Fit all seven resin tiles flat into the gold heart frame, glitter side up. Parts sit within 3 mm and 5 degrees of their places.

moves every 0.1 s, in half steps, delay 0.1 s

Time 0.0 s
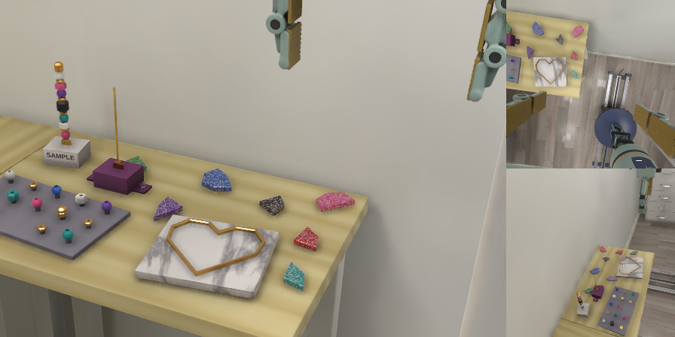C529 R533567418500600500593500462176e553405332

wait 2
R497500501500498500460
R493500506500496500460
R489502511500494500460
R485512516500490500460
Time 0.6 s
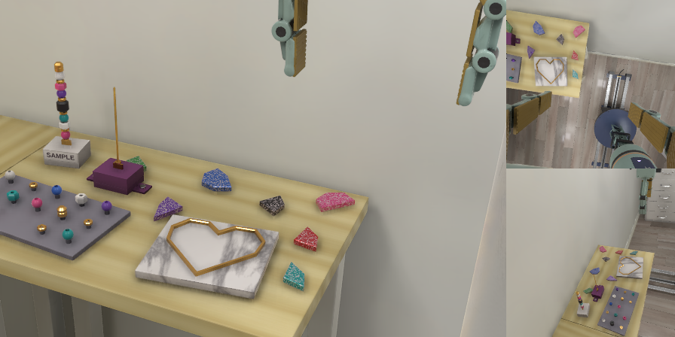C529 R532567419500600500593500463154e553405332

R481526521500486500460
R475552527500482500460
R471574530500482500460
R471600532500482500460
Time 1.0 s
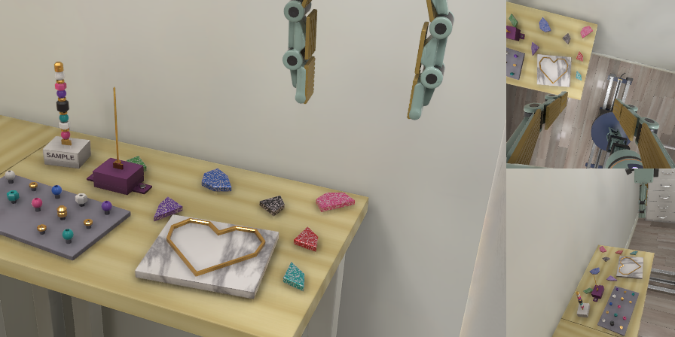C529 R528572423500600500596500472096e550409338

R471618532502482501460
R471630530504482501469
R472632528504484501500
R475626527504488501500
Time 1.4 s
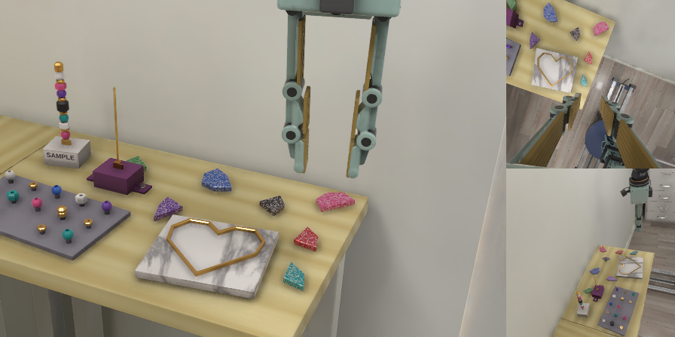C529 R522595430501600499599499485038e543421357

R478616524504492501500
R483594517504494501500
R487572512
R493544506
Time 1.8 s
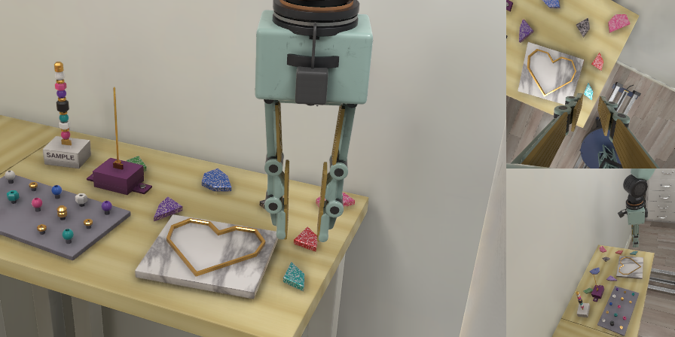C529 R518619434501600498600499492036e536436373

R497522503
R500508500
R500502500
hold
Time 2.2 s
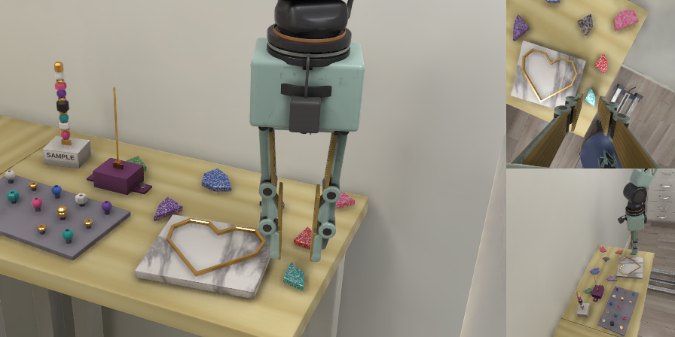C529 R517626435501600500600499493036e534441377

hold
hold
R500506500
R500512500
R500520500
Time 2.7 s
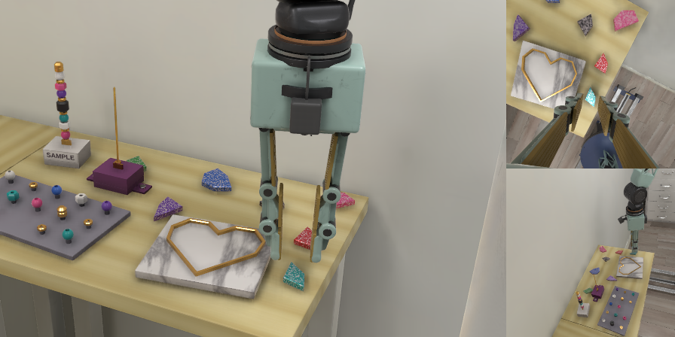C529 R517626435500600500600500493036e534441377

R500522500
R500524500
R500524500
R500522500
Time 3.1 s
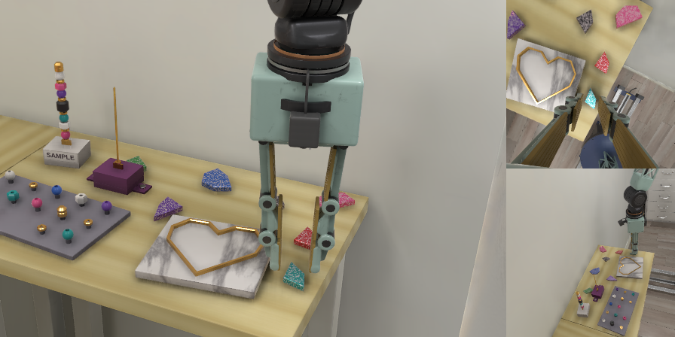C529 R517630435500600500600500493036e534443379

R500518500
R500512500
R500506500500500500482
hold
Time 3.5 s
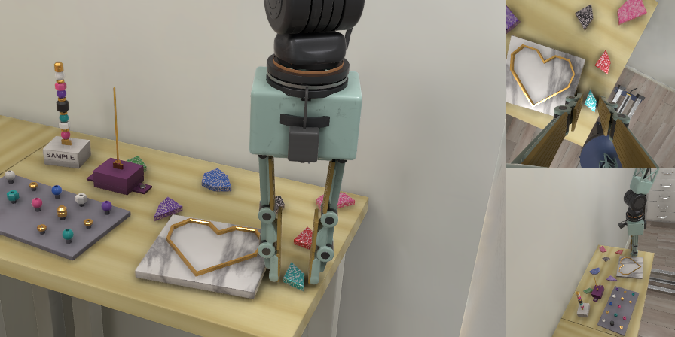C529 R517634435500600500600500493036e533446381

hold
hold
hold
R500494500
R500488500500500500490
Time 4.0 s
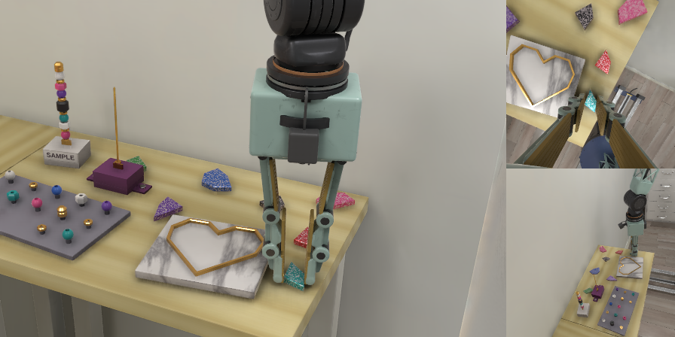C529 R517634435500600500600500493026e533446382

R498480499
R497474501500496500500
R492470503500484500500
R487472506499468502500
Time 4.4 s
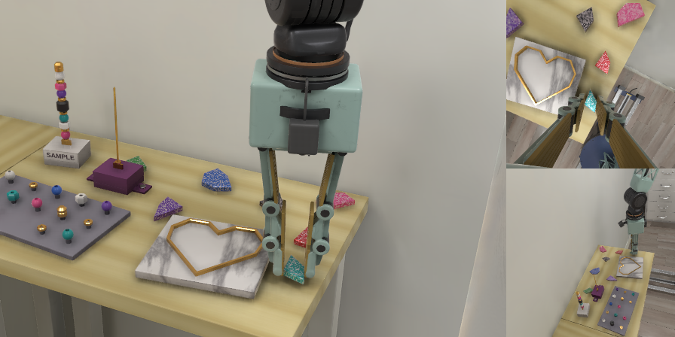C529 R516631435500600500600500493025e533444379

R477480509498448499500
R472484513498432499500
R466492515500422500500
R466498515499416502500
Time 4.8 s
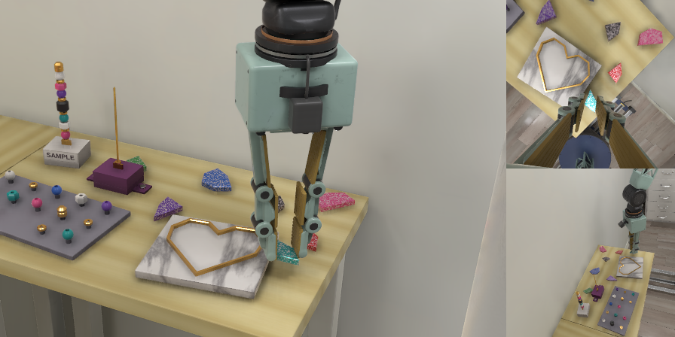C529 R512626437501600500596500528025e532442377

R465502514499414502500
R462500515501414503500
R464500516501414503500
R464500516502414501500
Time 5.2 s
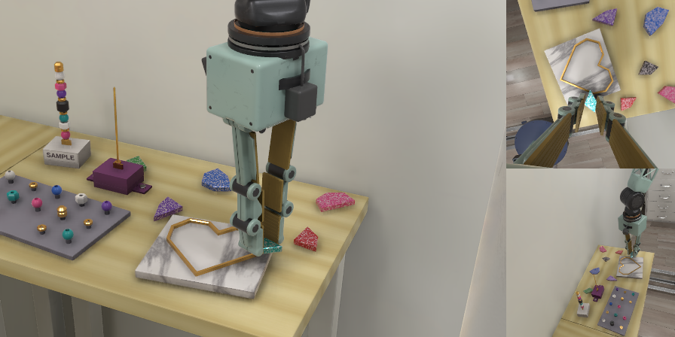C529 R505626440500600499562500578025e527444378

R464500516502414501500
R463500514502414501500
R464500516501414503500
R464502516499414502500
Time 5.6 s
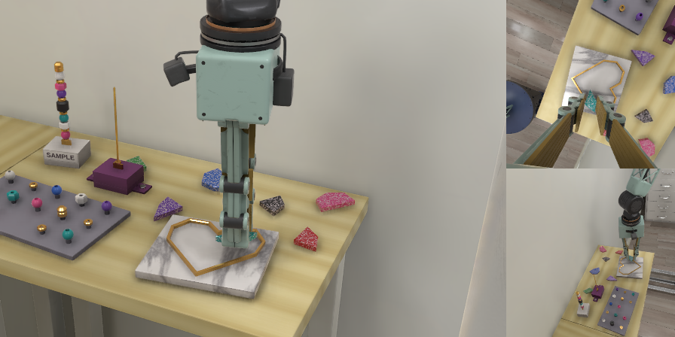C529 R497625443501600500504500600025e523446378

R464500516499414502500
R464500516501414503500
R465500514502414501500
R465502514502414501500
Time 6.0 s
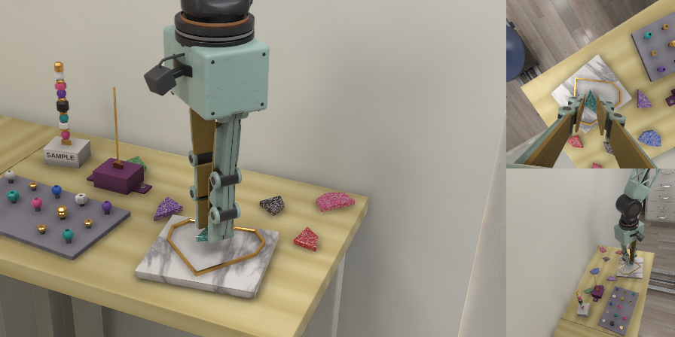C529 R490626447500600499445501584025e519449379

R465504514502416501500
R466506515501420503500
R472508513501432503500
R479506509499448502500
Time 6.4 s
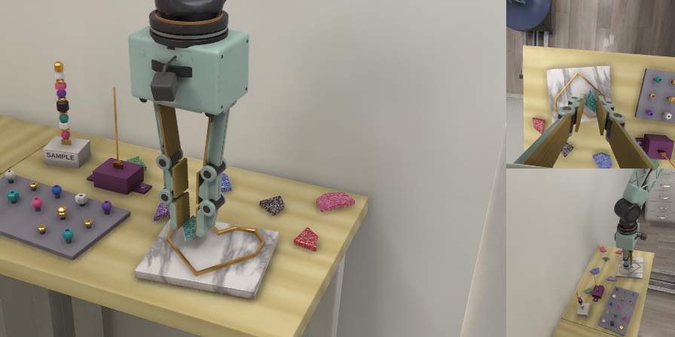C529 R483626450500600500407500537025e515453380

R488504504500468500500
R492502503502484501500
hold
R500500500
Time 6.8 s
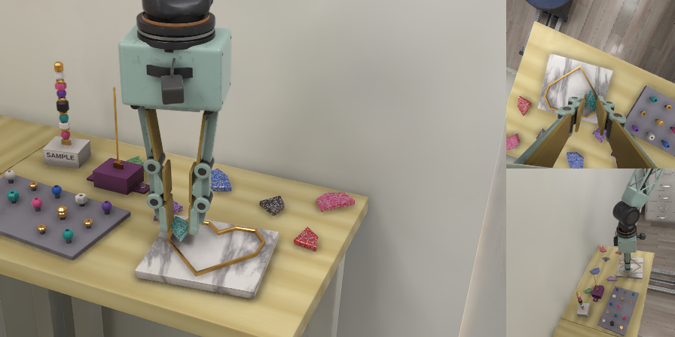C529 R479627451500600500401500511025e513454381

hold
hold
R500500500498500499500
R500502500497500501500
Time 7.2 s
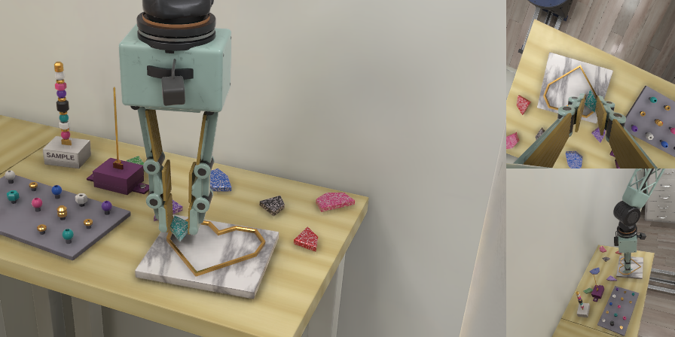C529 R479627451500600501401500511025e513454380

R499506497
R501508498
R500508500
R500506500
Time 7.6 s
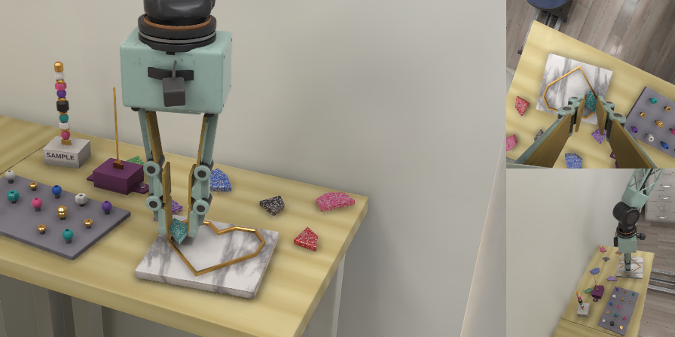C529 R479628451499600499401499511025e513455381

R500506500
R500508500
R500508500
R500506500
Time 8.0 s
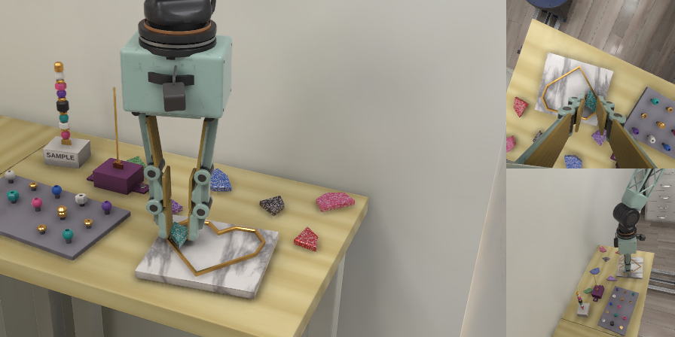C529 R479630451499600499401499511025e513456382

hold
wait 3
R499500502500500500510
R499498502500500500508
hold
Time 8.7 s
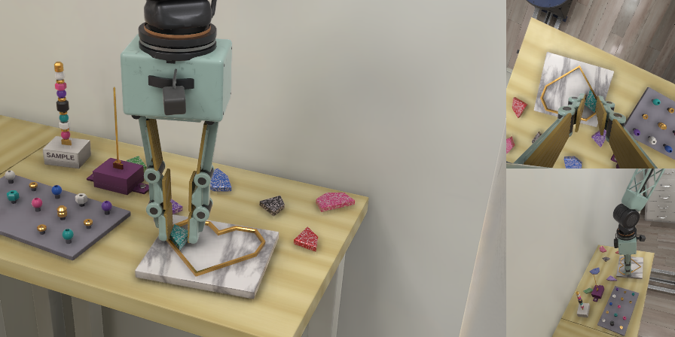C529 R479631451499600500401499511025e513456382

hold
hold
R500498500
R500496500
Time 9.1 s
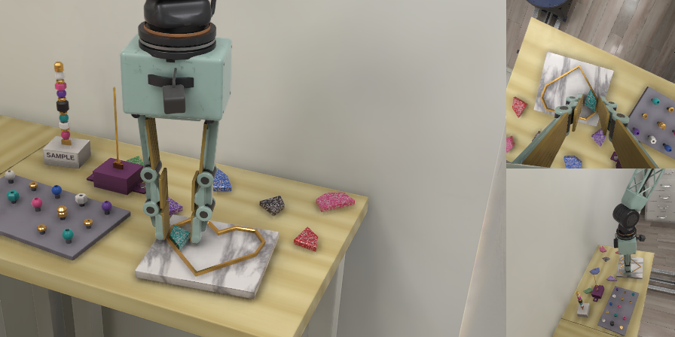C529 R479630451499600499401499511034e513456382

R499492504
R498490512500504500509
R491490540500516500500
R484494569500528500500
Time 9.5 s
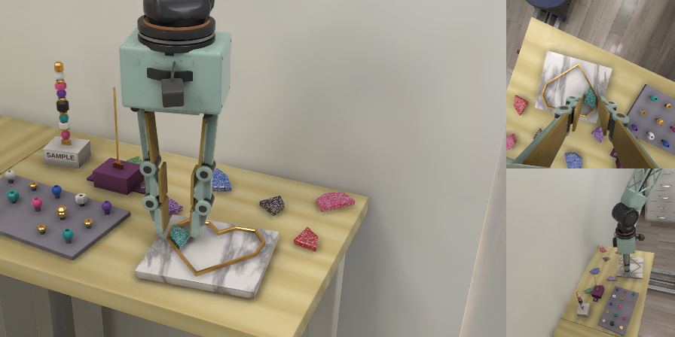C529 R479628453499600500401499513034e513456382

R476500596500536500500
R475504598501538498500
R481504576503528499500
R488506543504516500500
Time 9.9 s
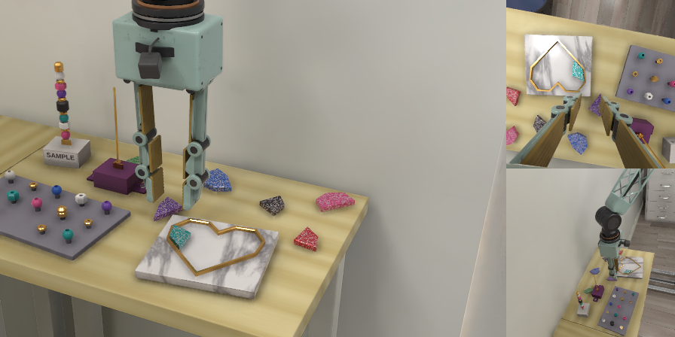C529 R475628471501600498407501537043e512466389

R495502518504508501500
hold
hold
hold
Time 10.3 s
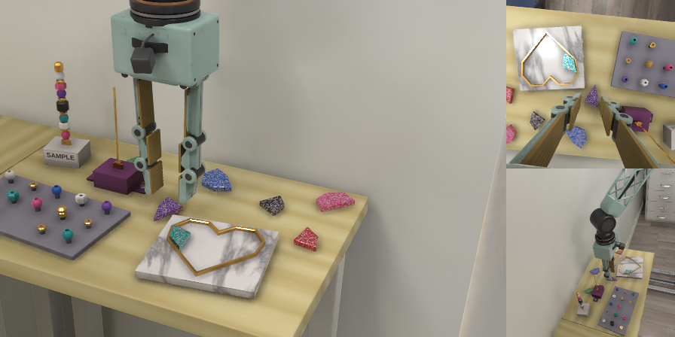C529 R474629475500600499409501542043e511471392

R498506499
R498514499
R497520501
R499520502
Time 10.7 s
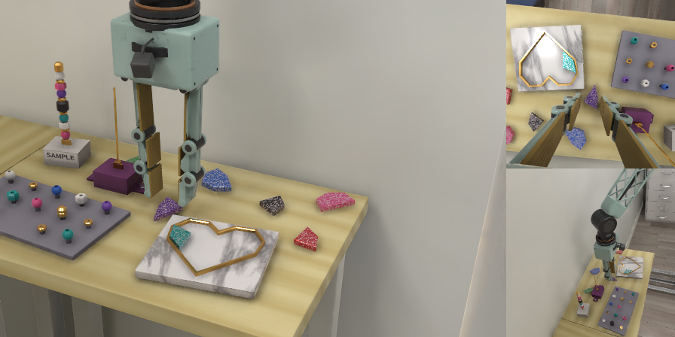C529 R473630475500600499409500542043e511471392

R499518502
R500516500
R500510500
R500504500502498501482
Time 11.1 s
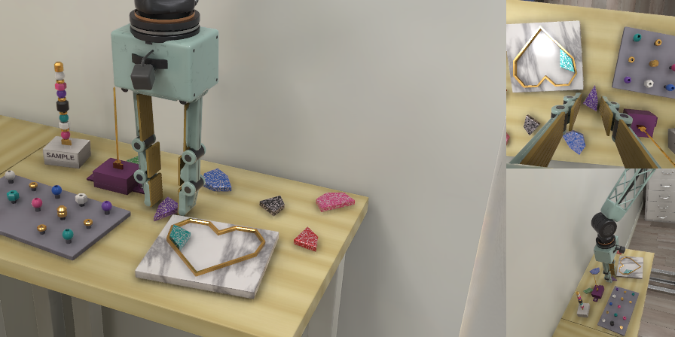C529 R473634475500600499409500542043e510474393

R500502500
R501500498500500500500
R500500500
hold
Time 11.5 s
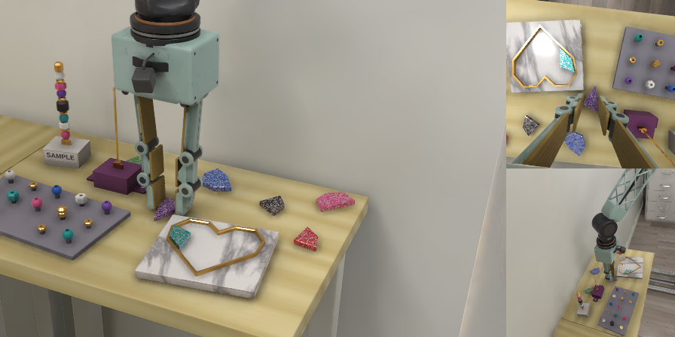C529 R473634475500600500409500541033e510474393

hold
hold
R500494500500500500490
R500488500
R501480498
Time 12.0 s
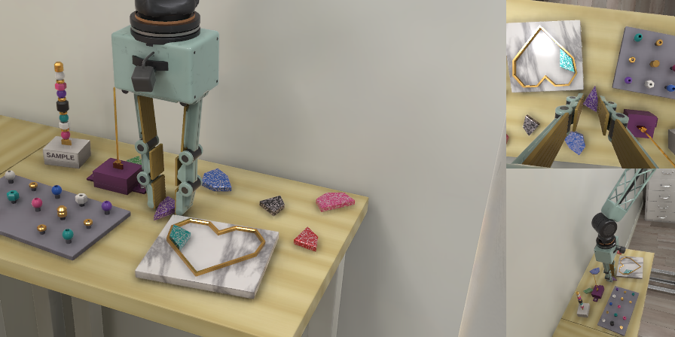C529 R473634475500600500409500541032e510474393

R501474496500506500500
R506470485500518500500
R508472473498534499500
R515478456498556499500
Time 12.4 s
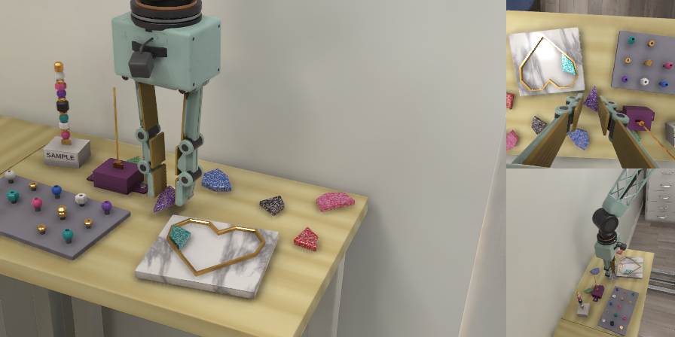C529 R474628473500600500413500549034e511469391

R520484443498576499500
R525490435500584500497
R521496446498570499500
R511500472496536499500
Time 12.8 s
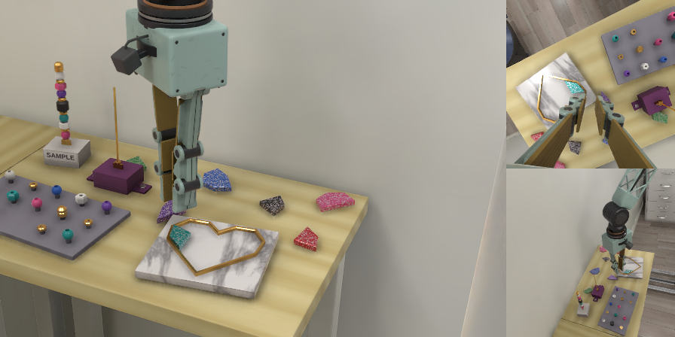C529 R478625462499600501450498586023e513459385

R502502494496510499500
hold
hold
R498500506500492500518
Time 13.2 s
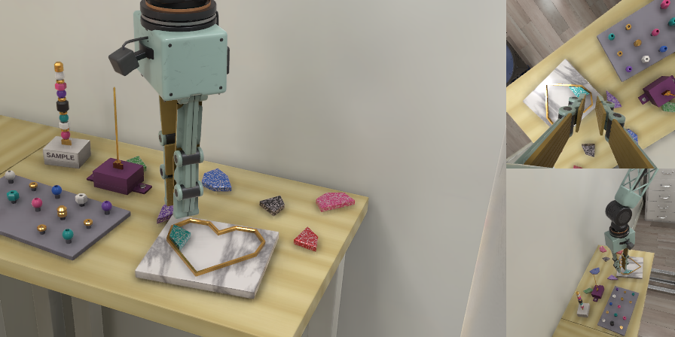C529 R479625460500600500458500591024e514457384

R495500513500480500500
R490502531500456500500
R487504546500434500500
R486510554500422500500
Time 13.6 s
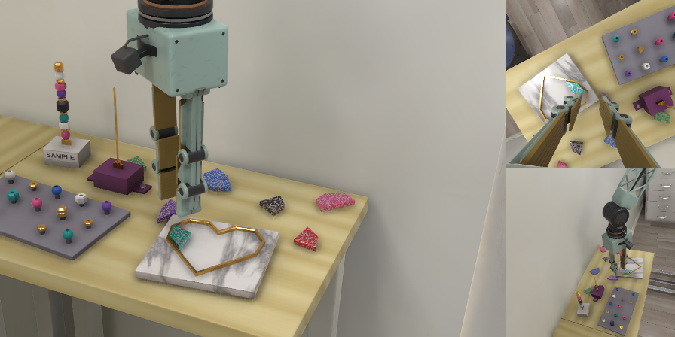C529 R478626464500600500439500580042e513459385

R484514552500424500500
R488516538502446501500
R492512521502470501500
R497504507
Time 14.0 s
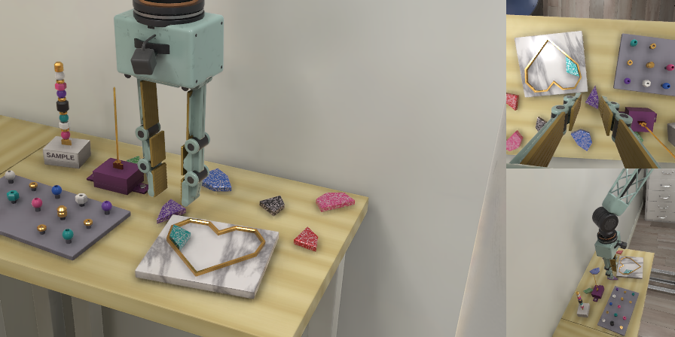C529 R475628473500600499410501544042e512468390

hold
R500500500502500501500
hold
hold
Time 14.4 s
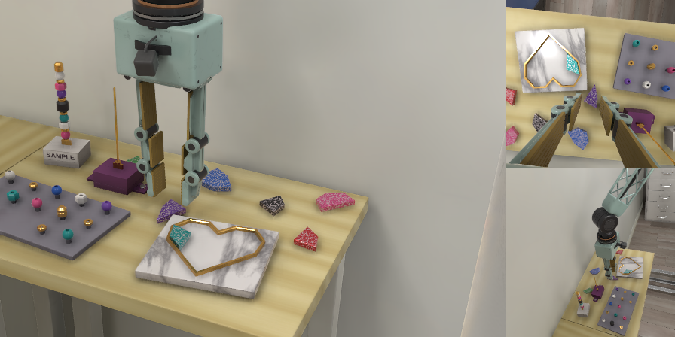C529 R475629474500600500409500541042e512469391

R500506500
R500512500
R502520501
R502520501
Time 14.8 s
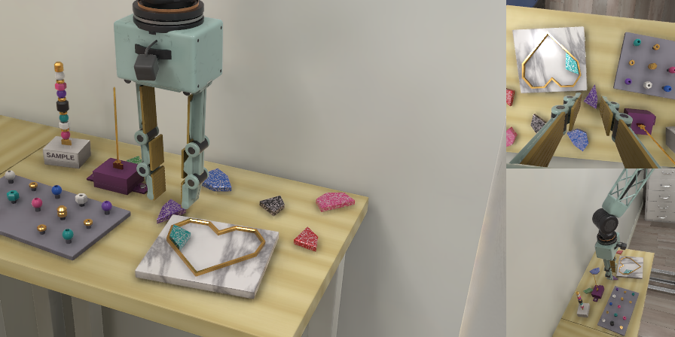C529 R475630474500600500409500542042e512470391

R500520500
R498516499
R500510500
R500506500502500501482
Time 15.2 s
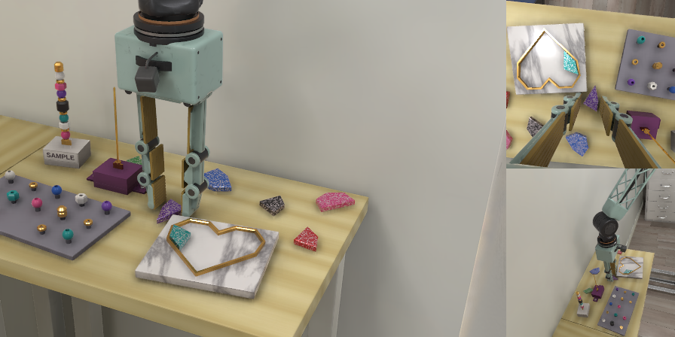C529 R475634474500600500409500542042e511472393

hold
hold
hold
hold
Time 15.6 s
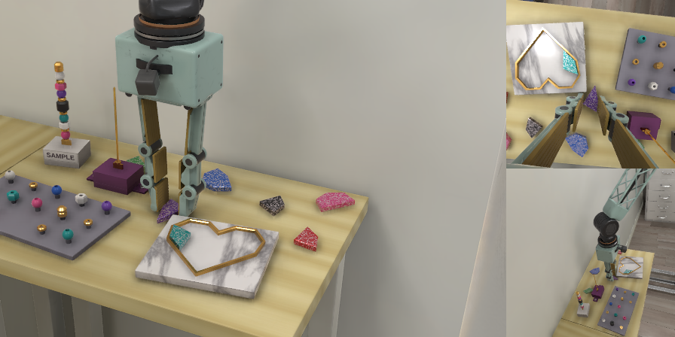C529 R475634474500600500409500542032e511472392

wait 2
R500494500
R500488500
R500480500
R501474496498504499500
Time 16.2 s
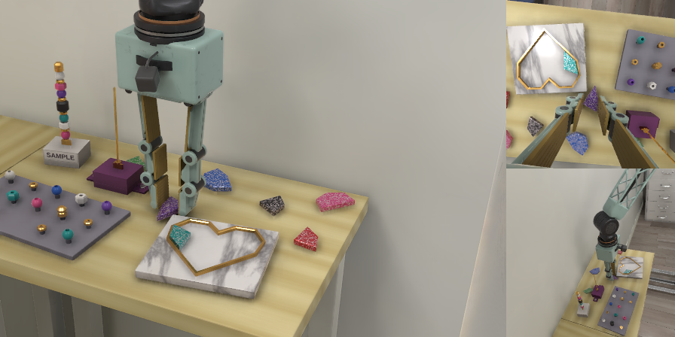C529 R475633474500600500409500542032e511471392

R505470487498518499500
R509470476500536500500
R514478458500558500500
R520484443498574499500
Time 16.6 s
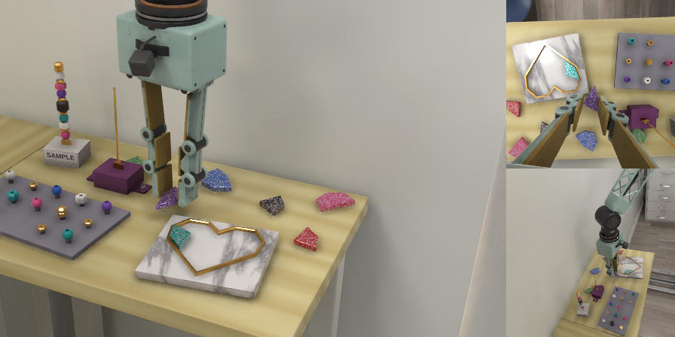C529 R476627470500600501418499557032e512466389

R522492438498582499500
R522496436496584499500
R520500437496586499500
R519500439496584499500
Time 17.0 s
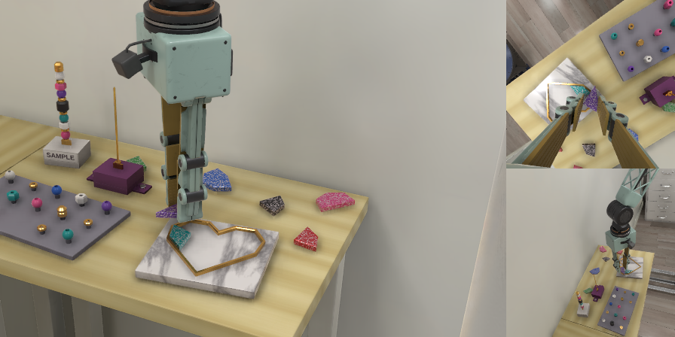C529 R480626457499600501464499593032e514457383

R521502440498582499500
R521506440498582499500
R521504440498582499500
R518504447496570499500
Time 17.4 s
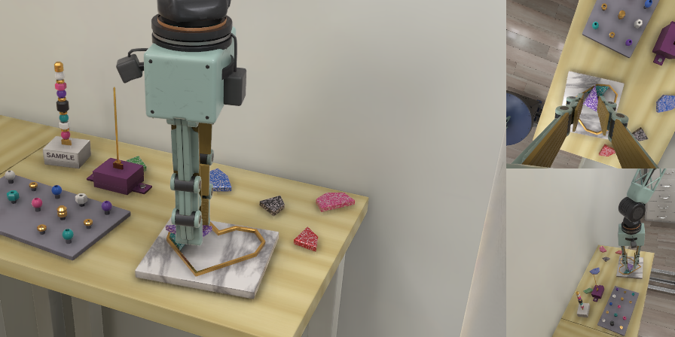C529 R484626445500600502524498597032e515450378

R516504459496556500500
R509504476496536500500
R504504489498518499500
hold
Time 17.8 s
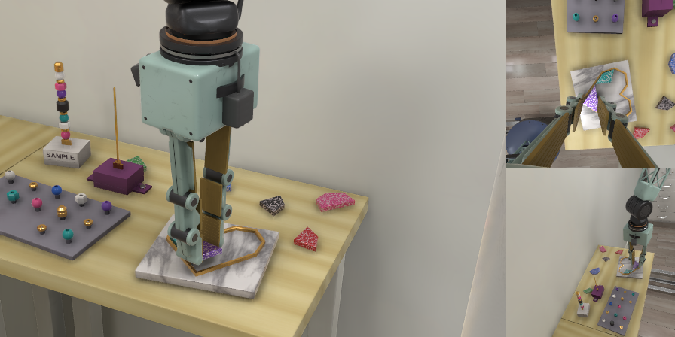C529 R487627437499600501556500583032e516446375

hold
hold
R500502500
R499504502
R499506502
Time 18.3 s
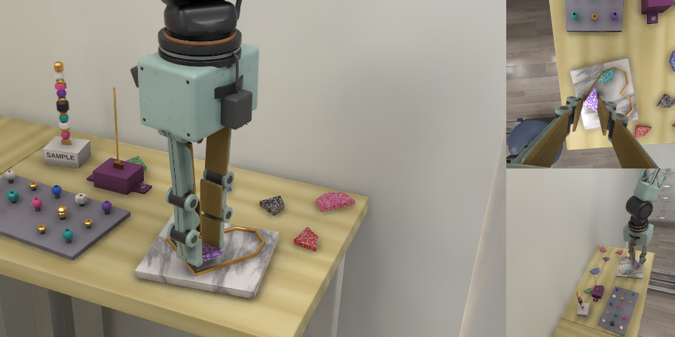C529 R487627437500600500557500582032e516446375

R499508502
R500508500
R500508500
R500506500
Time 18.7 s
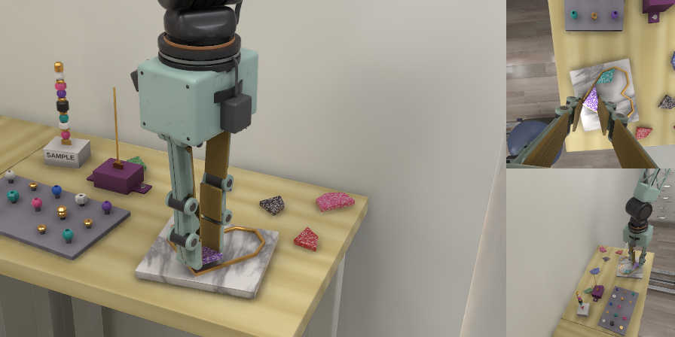C529 R487629437500600500557500582032e516448376

R500506500
R500506500
R500504500
hold
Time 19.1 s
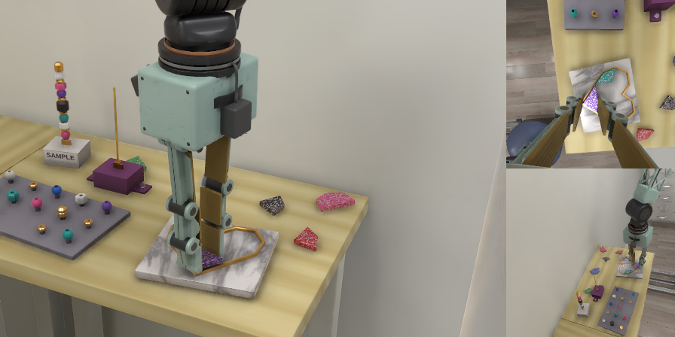C529 R487630437500600500557500582032e515448377

hold
R500500500500500500510
R500500500500500500508
hold
hold
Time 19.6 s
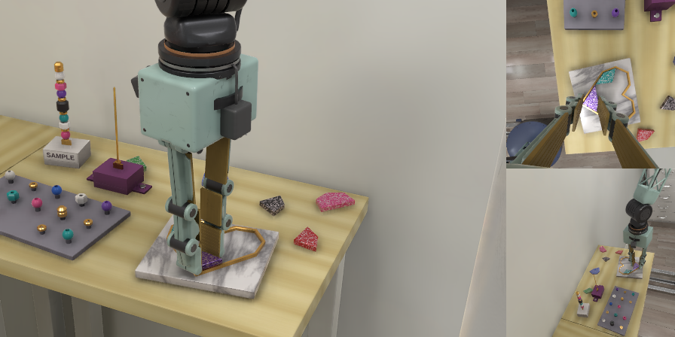C529 R487631437500600500557500582039e515449377

hold
R500498500
R500494500
R502490501500502500500
R507488503500508500500
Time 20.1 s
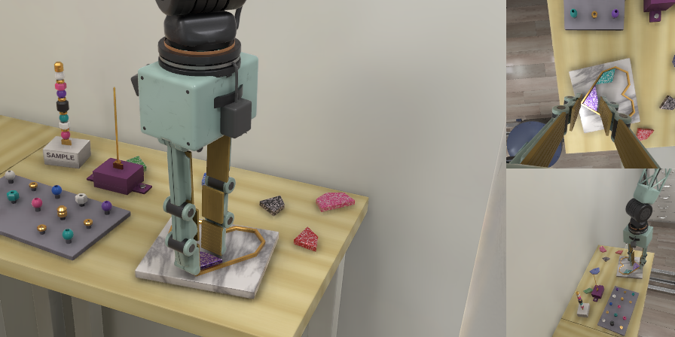C529 R487630437500600500557500582041e515448377

R523488513500522500500
R542490525500540500500
R569492539500564500500
R590496550500584500500
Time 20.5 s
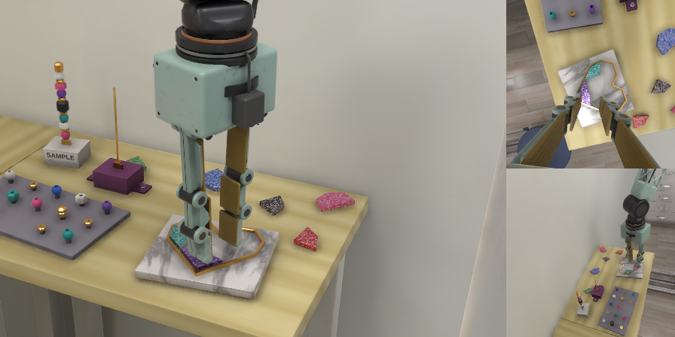C529 R493627441500600501573500569041e519447377

R605502557500596500500
R605506557500596500500
R588508549500582500500
R567506538501564498500
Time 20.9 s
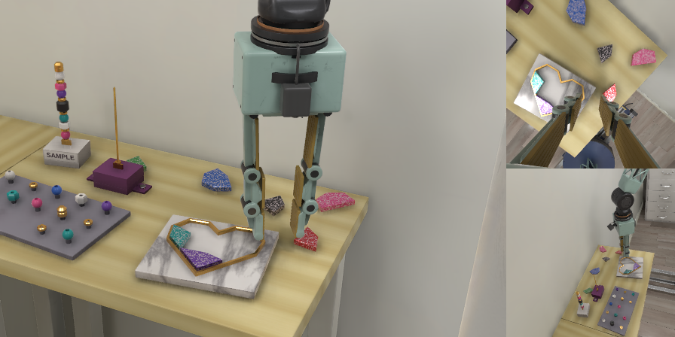C529 R514628452499600499600501508041e532448383

R539506521501540498500
R520504510501518496500
hold
hold
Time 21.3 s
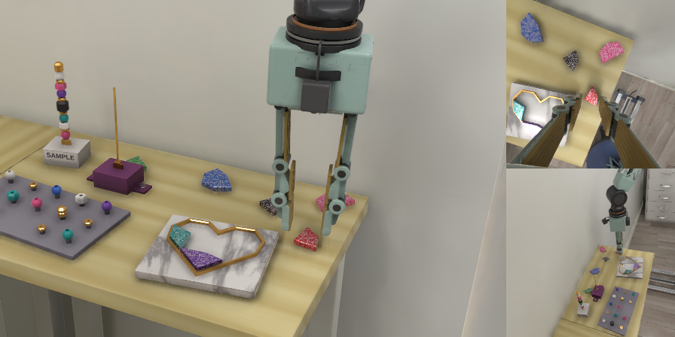C529 R522629456499600499599501483041e539451387

R498500499501500498500
hold
hold
R500506500
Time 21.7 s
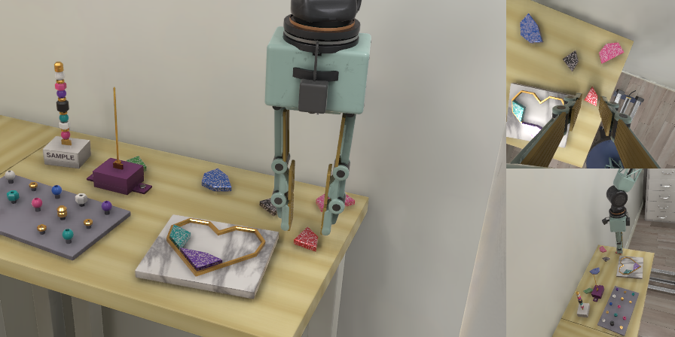C529 R522629456500600500599500483041e539450387

R502514501
R502520501
R501520503
R499518502
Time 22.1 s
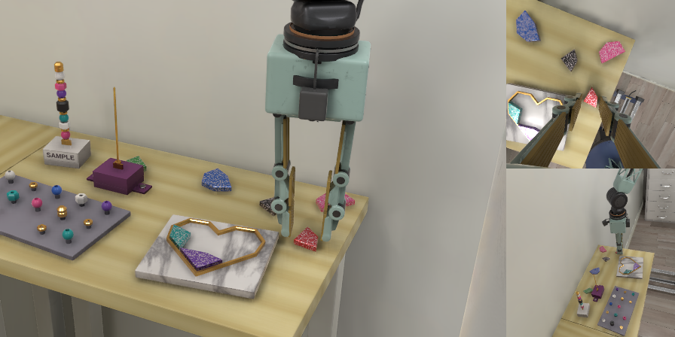C529 R522632456500600500599500483041e538452388

R499516502
R500512500
R500506500502500501483
hold
